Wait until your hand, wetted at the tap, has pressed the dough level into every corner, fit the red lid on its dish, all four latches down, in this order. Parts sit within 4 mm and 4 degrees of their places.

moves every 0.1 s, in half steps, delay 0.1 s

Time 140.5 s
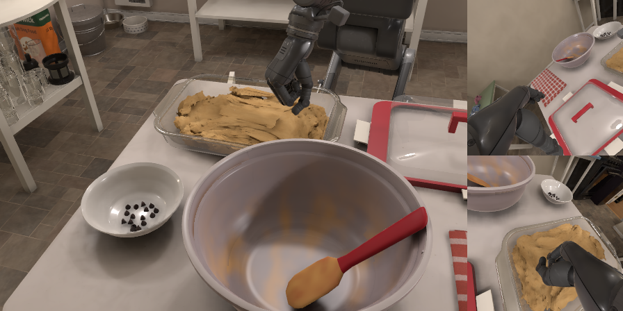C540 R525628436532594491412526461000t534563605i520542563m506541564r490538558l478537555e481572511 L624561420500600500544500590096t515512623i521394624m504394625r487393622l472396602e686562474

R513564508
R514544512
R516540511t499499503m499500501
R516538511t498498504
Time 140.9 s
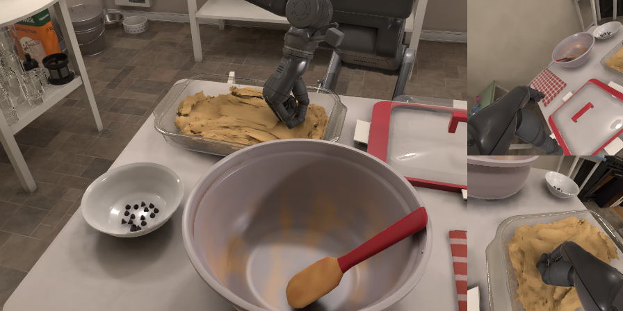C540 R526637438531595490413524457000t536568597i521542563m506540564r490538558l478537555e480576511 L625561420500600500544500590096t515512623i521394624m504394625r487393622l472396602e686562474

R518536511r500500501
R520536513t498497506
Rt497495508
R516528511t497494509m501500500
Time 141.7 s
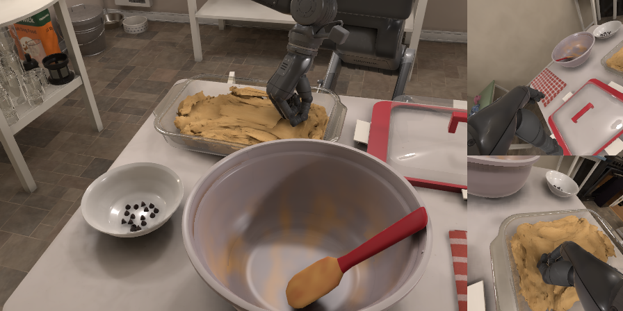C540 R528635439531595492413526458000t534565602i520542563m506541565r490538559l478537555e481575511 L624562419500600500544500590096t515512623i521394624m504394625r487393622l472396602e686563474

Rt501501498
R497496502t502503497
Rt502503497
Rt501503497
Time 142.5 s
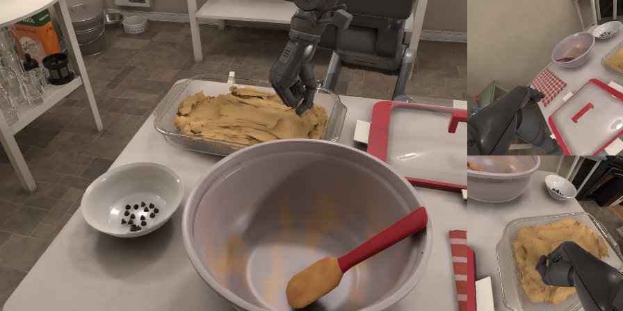C540 R529629440532594493414526457000t535564603i521542563m505540564r490538559l478537555e480572512 L624561419500600500544500590096t515512623i521394624m504394625r487393622l472396602e686562474

R506554525502490499500
R508590514
R510584507
R513556508
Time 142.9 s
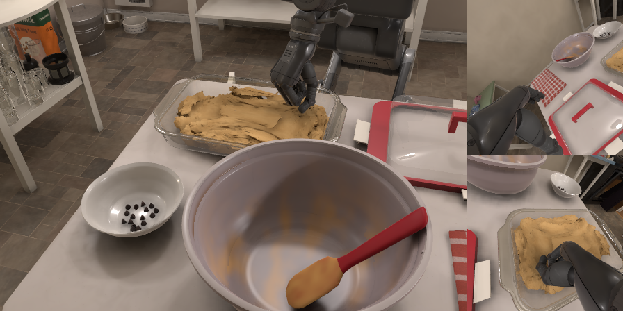C540 R531634445533594495417526451000t534564603i521542563m505540564r490538559l478537555e477574513 L624561419500600500544500590096t515512623i521394624m504394625r487393622l472396602e686562474

R516540511
R517536510m500501500
R520534510
R523534510t499497506
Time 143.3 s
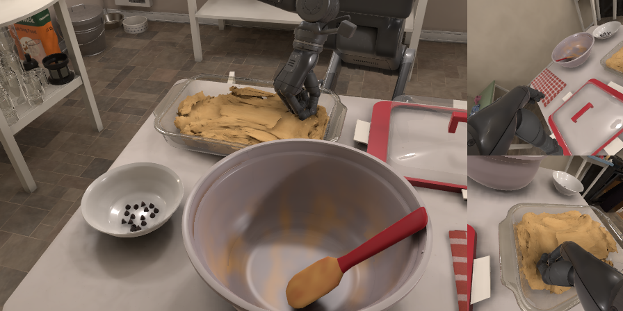C540 R532638445531595493417524450000t535568597i521542563m505540564r490538558l478537555e478576512 L624561420500600500544500590096t515512623i521394624m504394625r487393622l472396602e686562474

R524534512
Rt498495508m500500501
R518526511
R518486511t498494509l500501499
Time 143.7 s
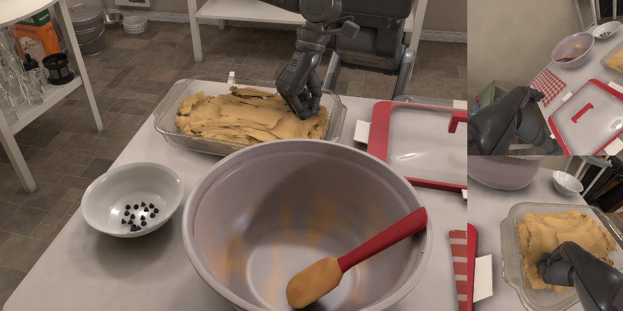C540 R533638446530595493416523450000t535569596i521542563m505541564r490538559l478537555e479576511 L624561420500600500544500590096t515512623i521394624m504394625r487393622l472396602e686562474

R512444509t498493509
R480418497502506496500t498492510m500500499
R434414485499516498500t499496504
R399446475500526500500t501501498
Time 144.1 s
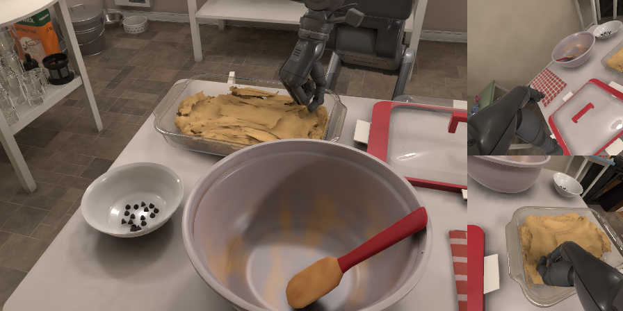C540 R534630446532595495416526451000t533563605i520542563m505541565r490538558l478538554e479572512 L624562419500600500544500590096t515512623i521394624m504394625r487393622l472396602e686562474

R387480472502530499500
R398524471502530499500t501503497l500499501
R416556478500526500500t500503497
R447582490498516501500
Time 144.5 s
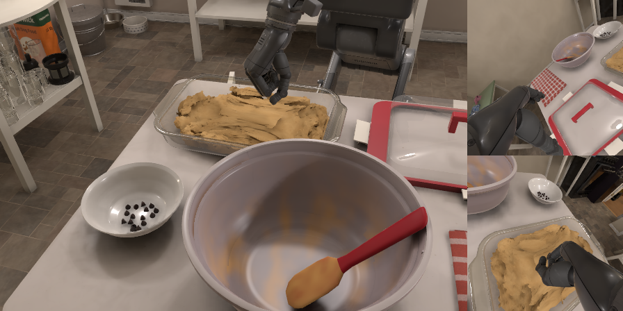C540 R514625440531594489409526467000t534563604i521542563m505541564r490538558l478538554e474570517 L624561419500600500544500590096t515512623i521394624m504394625r487393622l472396602e686562474

R470586503
R483564510
R481546514
R478542514m500500501
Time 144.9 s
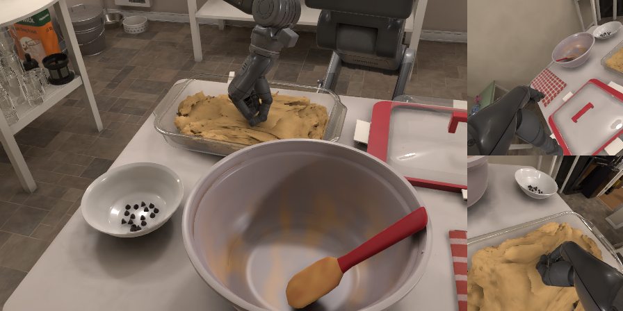C540 R507636439529594485407525473000t535565600i521542563m505540563r490538558l478537555e471577518 L625561420500600500544500590096t515512623i521394624m504394625r487393622l472396602e686562474

R475542514
R475540516r500501501
R475540516t497501504m500501503r500501502
hold
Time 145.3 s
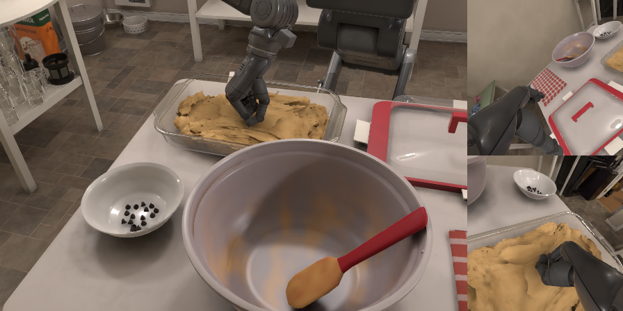C540 R505637440528595484407523472000t536565599i521542563m505539562r490537557l478537555e470577519 L625561420500600500544500590096t515512623i521394624m504394625r487393622l472396602e686562474

R481530512t496501505m501502503
R483492510t495501504m501502503r500501503
R483448510507506492500t494500504
R483426510504516495500e502456506
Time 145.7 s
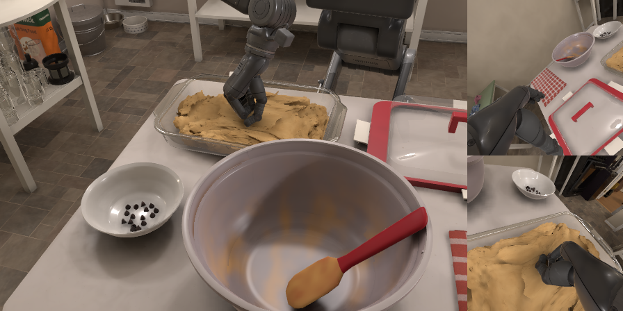C540 R504636441528595485407523472000t537565603i521542563m506540564r490537558l478537555e469577520 L625562420500600500544500590096t515512623i521394624m504394625r487393622l472396602e686562474

R491422512499528496500t497501500m500500499r500500499
R497448512500538500500t501500499r500500499
R497476510502542499500t502500498
R494496505502544499500
